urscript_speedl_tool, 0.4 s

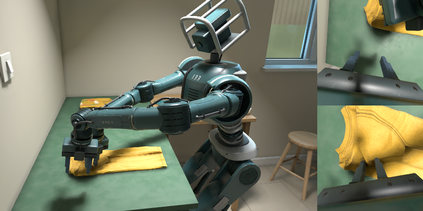R -259 587 945, -17 98 11, 73 5 68, 27. L -267 522 803, -19 97 15, 97 16 21, 58. Base. Camera 616, 1 33 95, 100 -3 0

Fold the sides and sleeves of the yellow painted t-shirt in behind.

speedl(in_tool([0.006, -0.001, -0.033, -0.02, -0.01, -0.03]), a=5) # right
rq_move(187) # right
speedl(in_tool([0.000, 0.000, 0.000, 0.00, 0.00, 0.00]), a=5) # left
rq_move(120) # left
set_base([0.000, 0.000, 0.000])
